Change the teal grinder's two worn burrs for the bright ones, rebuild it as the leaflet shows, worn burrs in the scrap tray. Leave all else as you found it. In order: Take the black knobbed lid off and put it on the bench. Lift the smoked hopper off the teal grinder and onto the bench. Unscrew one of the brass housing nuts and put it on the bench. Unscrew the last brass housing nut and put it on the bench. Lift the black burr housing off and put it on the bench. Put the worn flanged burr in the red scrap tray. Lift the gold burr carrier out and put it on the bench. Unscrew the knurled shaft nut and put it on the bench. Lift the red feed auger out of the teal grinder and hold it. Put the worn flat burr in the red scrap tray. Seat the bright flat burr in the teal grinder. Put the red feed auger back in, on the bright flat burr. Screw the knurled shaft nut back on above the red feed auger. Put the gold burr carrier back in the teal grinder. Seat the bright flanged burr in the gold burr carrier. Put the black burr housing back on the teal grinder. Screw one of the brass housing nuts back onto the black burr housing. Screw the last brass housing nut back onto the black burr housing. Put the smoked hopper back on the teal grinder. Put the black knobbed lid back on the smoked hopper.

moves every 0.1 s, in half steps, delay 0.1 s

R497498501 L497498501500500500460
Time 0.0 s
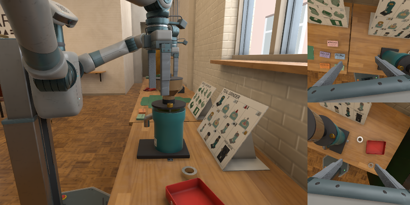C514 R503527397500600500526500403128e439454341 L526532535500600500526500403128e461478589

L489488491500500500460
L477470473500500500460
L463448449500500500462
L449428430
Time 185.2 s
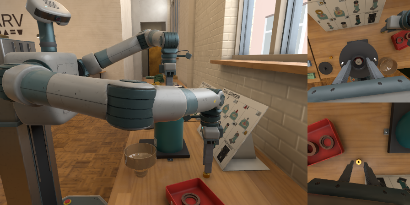C514 R549603405500600501515499599040e486524348 L516551458500600500501500400057e487475538

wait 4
R497516501 L497498501500500500517
R496532500 L497494501
R496544500 L498470504
R498544499 L498446510501496498500
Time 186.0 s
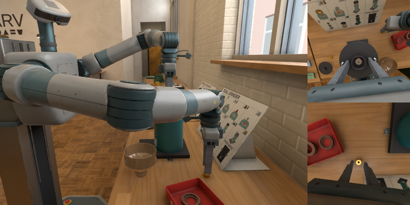C514 R548605405500600501515499599040e486525348 L516551458500600500501500400074e487475538

R499530502 L494436539501478498500
R497516501498500499474 L491442572500452500500
L487460606500422500500e456466588
L486476629500400500466e447468603
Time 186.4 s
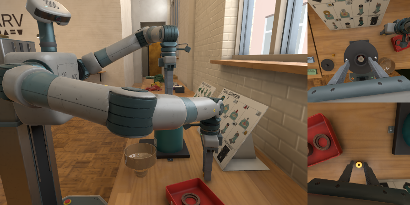C514 R548611405500600501515499599028e486529348 L516543462500600501510500401074e485471541

R497496501 L484488643500386500500e439472613
R497496501 L482494649500382500500e433480615
R497494501 L481502651500380500500e430488613
R499486502500498500500 L482512649500380500500e429496609
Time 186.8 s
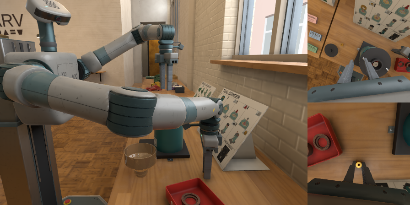C514 R548611405500600500516500599024e486529348 L514541483500600500562500421040e475466559

R499460502500490500500 L483536641500378500500e439508596
R499430502500480500500 L485562626500378500500e449518585
R497394501500468500500 L486586603502378501500e465524566
R496370500500458500500 L488598580500378500500e480528546
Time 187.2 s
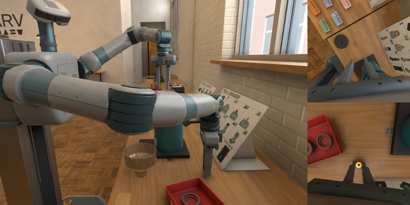C514 R548607406500600500511500599024e486526348 L512545505500600500597500475040e464466575

R495352502500450500500 L491602557500378500500e498544536
R492346503500444500500 L493604543500374500500e509558530
R491344507499438502500 L493608532500372500500e520576528
R488342512499434502500 L495614526500370500500e526580520
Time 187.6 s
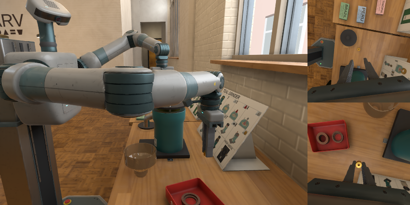C514 R548586406501600500487500599024e486515347 L511561516500600500592500540040e462471583

R482344516499430502500 L496624520500370500500e529590519
R477346523499428502500 L496632514501372498500e530584511
R467350532500436500500 L496638509501374498500e534600508
R457360545500446500500 L498638506501380498500e533598503
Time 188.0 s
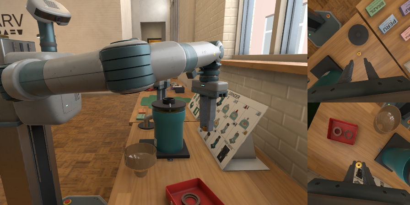C514 R546562408500600500452500588024e485503348 L510580520499600500545500589040e466484586

R439384565500452500500 L497620503501398498500
R423414584499454502500 L497594501501422498500
R409448600499452502500e511468541 L496558498501452498500
R402474608499450502500e514478548
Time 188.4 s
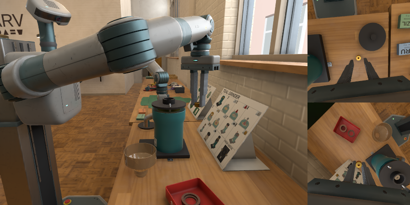C514 R538543417501600500429501571024e485493352 L510599520500600501489499599040e470497586

R397496613499448502500 L498510499498490499500
R399512609501448503500
R419528587502460501500
R441540562
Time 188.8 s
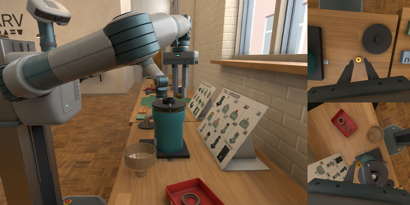C514 R523541434501600499413501549024e487490359 L510603520500600500478500598040e471499586

R466536533
hold
hold
R496500500
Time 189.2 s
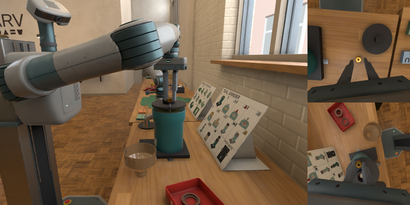C514 R516546442500600500408500540024e490493363 L510603520500600500478500598040e471499587

hold
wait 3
R497498497 L499498497
R498500495
hold
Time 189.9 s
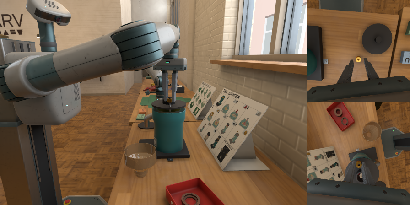C514 R516546442500600500408500539024e490493363 L510603520500600500478500598040e471499587

hold
L499498497
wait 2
R498500499
R498504499
R500508500
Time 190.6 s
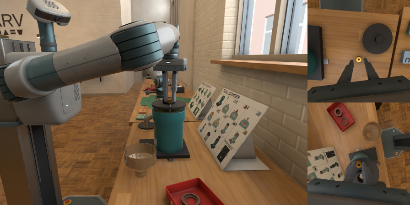C514 R516547442500600500408500540024e489494362 L510603520500600500478500598040e471499586

R498510499
R499512497
R499512497
R499512497
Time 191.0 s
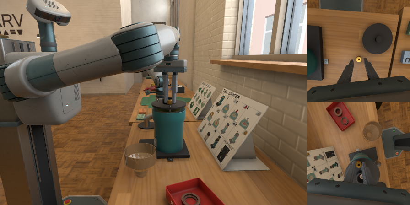C514 R516548442500600500408500539024e490495362 L510603520500600500478500598040e471499586

R498512499
R498512499
R496512498
R496510498e501502503
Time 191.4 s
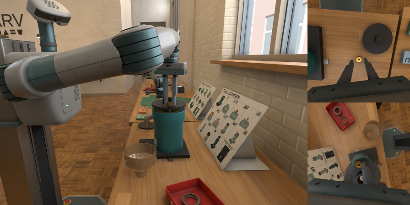C514 R516551442500600500408500539024e490496362 L510603520500600500478500598040e471499586

R499508497
R499498497
hold
hold
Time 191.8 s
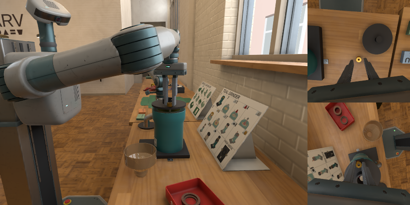C514 R516551442500600500408500539024e490496362 L510603520500600500478500598040e471499586

hold
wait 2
R499500497500546500500
R499500497500592500500
R499500497500630500500
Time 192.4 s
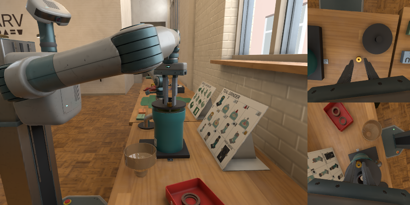C514 R516551442500600500412500548024e490496362 L510603520500600500478500598040e471499586

R499500497500646500500
R499500497500652500500e497480503
R496500498500654500500
R496500498500656500500e493472501
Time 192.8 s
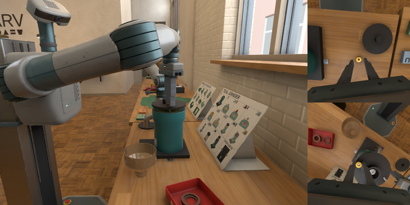C514 R516551442500600500470500596024e489493362 L510603520500600500478500598040e471499586

R496500498500656500500
R498500499500656500500e492470503
R498500499500654500500
R498500499500654500500
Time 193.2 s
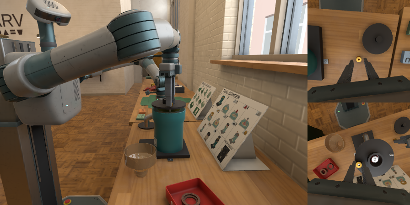C514 R516551442500600500551500586024e488489362 L510603520500600500478500598040e471499586

R498500499501654498500e491470505
R498500499501656498500
R498500499501656498500e491466507
R498500499501656498500
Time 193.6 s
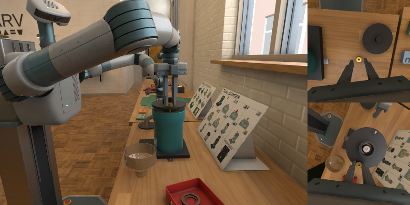C514 R516551442500600500598500521024e486484362 L510603520500600500478500598040e471499586

R498500499501654498500e490464509
R498500499501654498500
R500500500500654500500e488462512
R500500500500656500500
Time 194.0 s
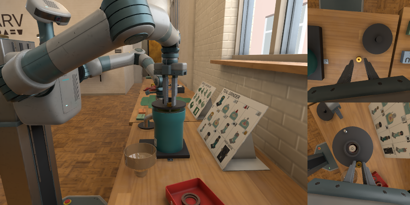C514 R516551442500600500581500442024e485478363 L510603520500600500478500598040e471499586

R500500500500656500500
R500500500501656498500e485460515
R500500500501656498500
R501500498501656498500e482454521
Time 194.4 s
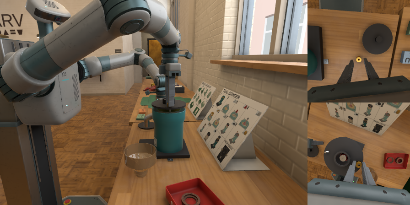C514 R516551442500600500511500401024e482472364 L510603520500600500478500598040e471499586

R501500498500654500500
R499500497500654500500e481454524
R499500497498654499500
R499500497498656499500
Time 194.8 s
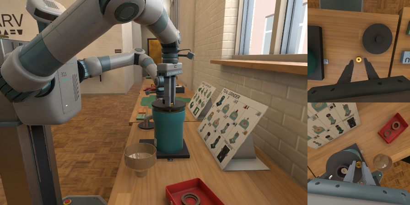C514 R516551442500600500435500424024e479465367 L510603520500600500478500598040e471499586

R499500497498640499500e480456531
R499500497500564500500
R499500497500474500510
R499500497500400500508e520536485
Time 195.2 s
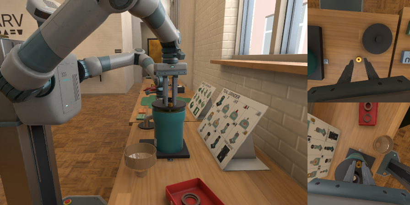C514 R516551442500600500403500476024e476458371 L510603520500600500478500598040e471499586

R499500497500364500500
R497498497500350500500
R496498498501346498500e524550480
R498498499500346500500
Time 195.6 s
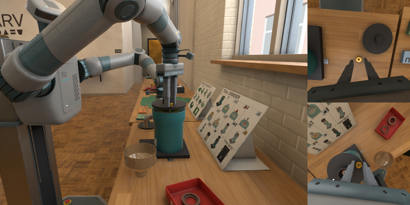C514 R516551442500600500440500420032e479464368 L510603520500600500478500598040e471499586

R498498499500346500500
R499498497500346500500e520548489
R499500497500346500500
R498500499500346500500
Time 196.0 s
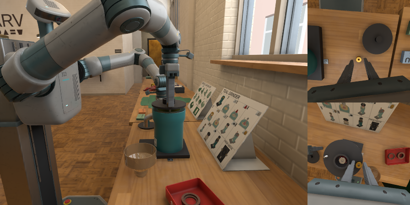C514 R516551442500600500519500402032e482471365 L510603520500600500478500598040e471499586

R498500499500344500500e518542494
R498498499500344500500
R499498497500344500500
R496498498500346500500e515540496
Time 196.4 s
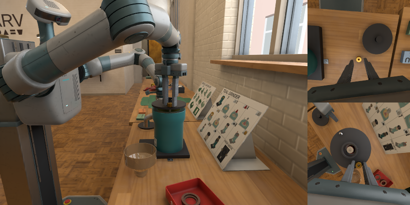C514 R516551442500600500585500448032e485478363 L510603520500600500478500598040e471499586

R499500497500346500500
R498498499500346500500e512534498
R498498499500344500500
R498498499501344498500
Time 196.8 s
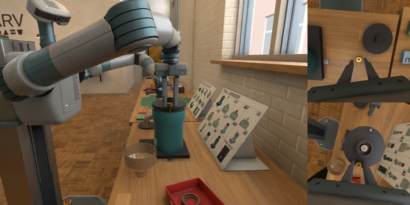C514 R516551442500600500596500528032e487484362 L510603520500600500478500598040e471499586

R496500498500344500500e511534500
R496500498500346500500
R496498498500346500500
R498498499500346500500e508528501
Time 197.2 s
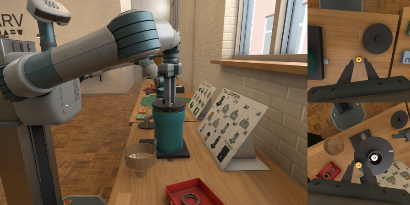C514 R516551442500600500544500590032e488489362 L510603520500600500478500598040e471499586

R499498497500346500500
R498498499500344500500
R498500499500344500500e507526503
R498500499500344500500
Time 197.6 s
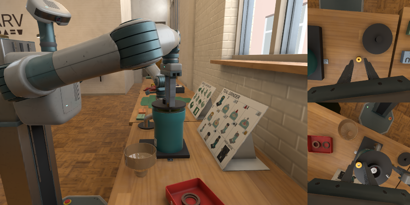C514 R516551442500600500463500593032e489493362 L510603520500600500478500598040e471499586

R498498499500354500500
R496498498500392500500
R498498499500436500500
hold
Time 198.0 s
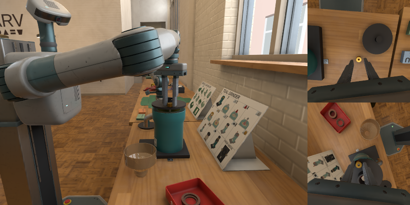C514 R516551442500600500411500546032e490497362 L510603520500600500478500598040e471499586

hold
hold
hold
R496498498500546500483e498492499
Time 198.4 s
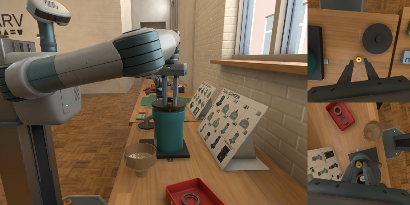C514 R516551442500600500408500539032e490497362 L510603520500600500478500598040e471499586

R496498498500592500500
R497498497501632498500
R497498497501648498500e494478498
R496498498501652498500
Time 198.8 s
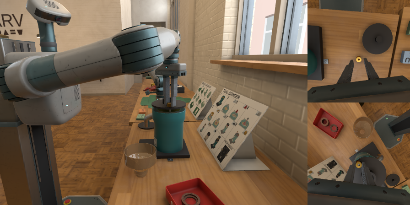C514 R516551442500600500435500576023e490496362 L510603520500600500478500598040e471499586

R498498499500654500500e493472501
R498498499500654500490
R498498499500656500500
R498498499501656498500e493472501
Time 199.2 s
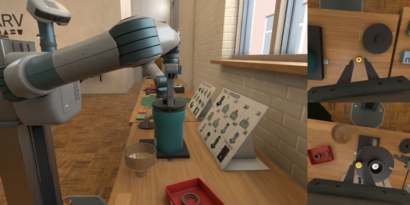C514 R516551442500600500511500599022e489492362 L510603520500600500478500598040e471499586

R498498499501656498500
R498498499501654498500e492470503
R498498499501654498500
R498498499501654498500e489466504
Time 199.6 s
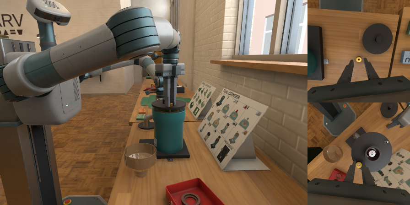C514 R516551442500600500581500558022e488487362 L510603520500600500478500598040e471499586

R498498499501656498500
R498498499501656498500
R498498499501656498500e490466509
R498498499501656498500
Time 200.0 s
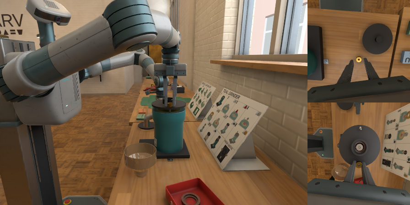C514 R516551442500600500598500479022e486482362 L510603520500600500478500598040e471499586

R498498499499656497500e488460512
R500498500498654499500
R500498500500654500500e487458516
R500498500500654500500
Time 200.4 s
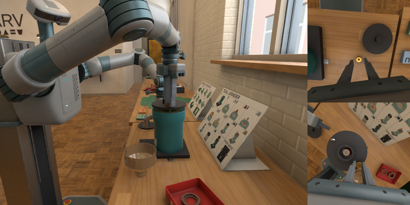C514 R516551442500600500551500414022e484476363 L510603520500600500478500598040e471499586

R500498500500656500500
R501498498500656500500e485458520
R501498498500656500500
R499498497498656499500
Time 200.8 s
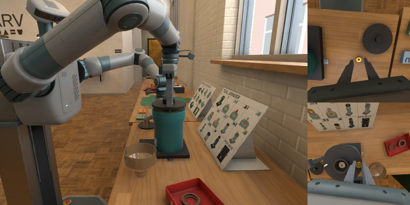C514 R516552442500600500470500404022e481470365 L510603520500600500478500598040e471499586

R499498497498656499500e480452526
R499498497498654499500
R499498497498640499500
R499498497500562500500e491480516
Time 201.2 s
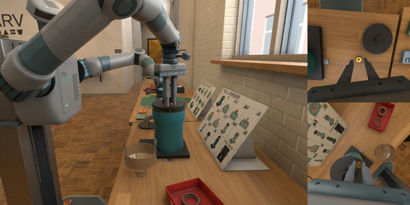C514 R516552442500600500410500457022e478462369 L510603520500600500478500598040e471499586

R499498497500474500510
R499498497500400500500
R499498497500364500500e524548480
R499498497498352499500
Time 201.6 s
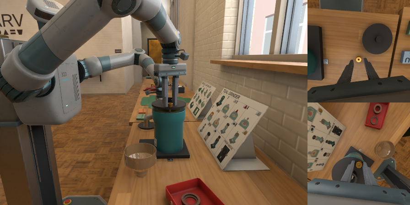C514 R516552442500600500414500449032e478461369 L510603520500600500478500598040e471499586

R496498498500348500500
R496498498500346500500e523550486
R498500499500344500500
R499500497500344500500
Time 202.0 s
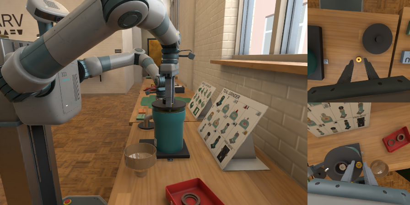C514 R516551442500600500478500403032e481469366 L510603520500600500478500598040e471499586

R499500497500346500500e519546491
R498498499500346500500
R498498499500346500500
R496498498500344500500e515540496
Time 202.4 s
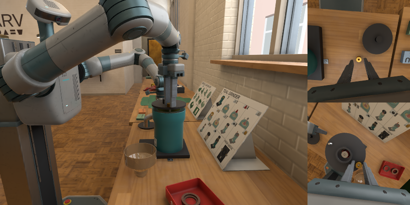C514 R516551442500600500557500418032e484475364 L510603520500600500478500598040e471499586

R499498497500344500500
R499498497500346500500
R498498499500346500500e513536499
R496500498500346500500
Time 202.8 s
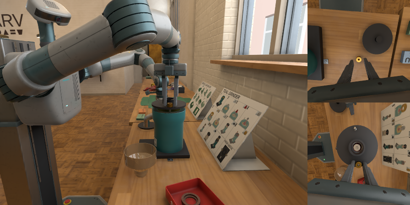C514 R516551442500600500599500487032e486482362 L510603520500600500478500598040e471499586

R498500499501344498500
R496500498500344500500e511534500
R498498499500344500500
R498498499500346500500
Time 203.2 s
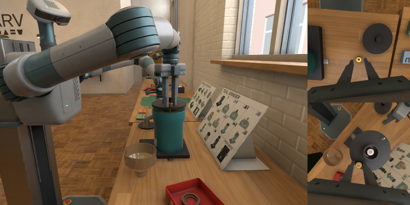C514 R516552442500600500577500564032e487487362 L510603520500600500478500598040e471499586

R498498499500346500500e510530502
R498498499500346500500
R499498497500344500500
R496498498500344500500e508530501
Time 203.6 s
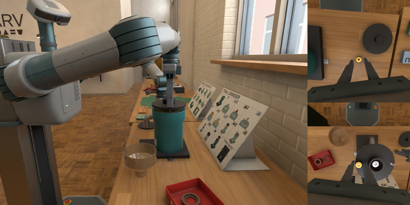C514 R516551442500600500504500600032e489491362 L510603520500600500478500598040e471499586

R496500498500344500500
R498498499500346500500e506522502
R498500499500354500500
R498498499500392500500
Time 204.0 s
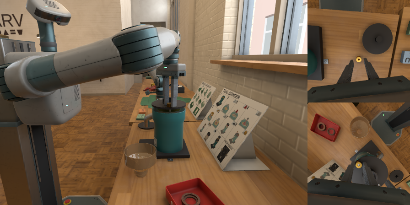C514 R516552442500600500429500570032e490496362 L510603520500600500478500598040e471499586

R498498499500436500500
hold
hold
hold
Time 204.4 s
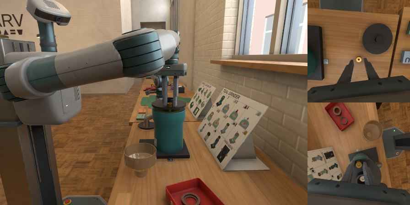C514 R516551442500600500408500540032e490498362 L510603520500600500478500598040e471499586

hold
R497500497500546500482
R497500497500592500500e496486498
R497498497501632498500
